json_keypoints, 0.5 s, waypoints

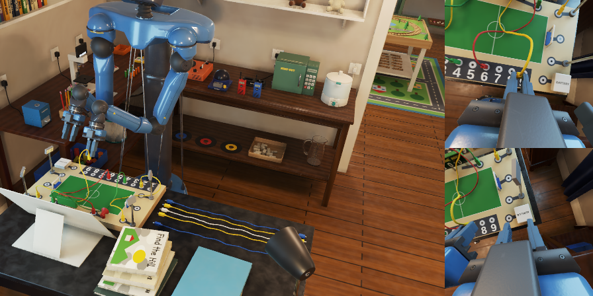R 460 -205 170, 53 -5 -85, -10 -100 0, 35. L 494 -71 133, 53 0 -85, 1 -100 0, 12. Base. Camera 1933 923 1306, -81 -20 -55, -29 95 8
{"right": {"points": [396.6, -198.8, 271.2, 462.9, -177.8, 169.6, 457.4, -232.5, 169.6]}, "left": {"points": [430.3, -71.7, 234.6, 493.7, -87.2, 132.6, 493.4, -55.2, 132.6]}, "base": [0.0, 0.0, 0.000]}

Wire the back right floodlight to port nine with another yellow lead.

{"right": {"points": [378.7, -286.1, 274.4, 442.8, -259.5, 172.7, 442.2, -314.5, 172.9]}, "left": {"points": [440.7, -94.3, 185.4, 504.1, -104.4, 83.6, 504.0, -84.4, 83.5]}, "base": [0.0, -0.1, 0.000]}
